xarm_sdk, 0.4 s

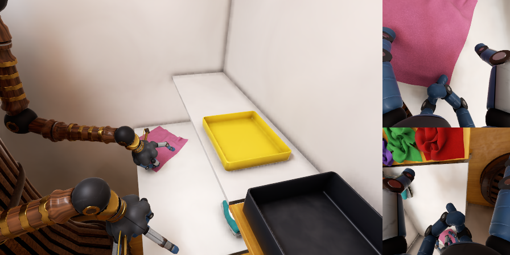R 411 -284 936, 40 7 -92, -53 83 -17, 101, tips 0 -108 178, 153 0 150, 0 12 179, 26 0 114. L 528 114 817, 47 15 -87, 83 26 50, 88, tips 0 101 179, 139 0 161, 1 -7 176, 26 0 113. Camera 395 -660 1615, 30 75 -59, 94 -35 3
right.set_servo_cartesian([410.6, -283.8, 936.1, -169.6, 21.4, -143.9])
right.set_gripper_position(438)
right.move_thumb(0.0, -107.9, 178.4)
right.move_index(153.3, -0.1, 150.2)
right.move_middle(0.4, 12.4, 179.5)
right.move_ring(25.6, -0.1, 113.6)
left.set_servo_cartesian([528.2, 114.0, 816.6, 150.1, -0.2, 107.4])
left.set_gripper_position(383)
left.move_thumb(0.0, 100.8, 178.7)
left.move_index(139.4, 0.0, 160.8)
left.move_middle(1.4, -6.7, 176.0)
left.move_ring(25.9, 0.0, 113.4)

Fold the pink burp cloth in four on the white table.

right.set_servo_cartesian([410.6, -283.7, 936.1, -169.6, 21.4, -143.9])
right.set_gripper_position(436)
right.move_thumb(0.0, -107.8, 178.4)
right.move_index(153.2, -0.1, 150.3)
right.move_middle(0.3, 12.4, 179.3)
right.move_ring(25.5, -0.1, 113.7)
left.set_servo_cartesian([541.0, 85.5, 816.3, 150.3, 0.2, 106.6])
left.set_gripper_position(406)
left.move_thumb(0.0, 100.9, 179.4)
left.move_index(139.9, 0.0, 160.0)
left.move_middle(0.1, -12.4, 179.4)
left.move_ring(25.3, 0.0, 113.4)
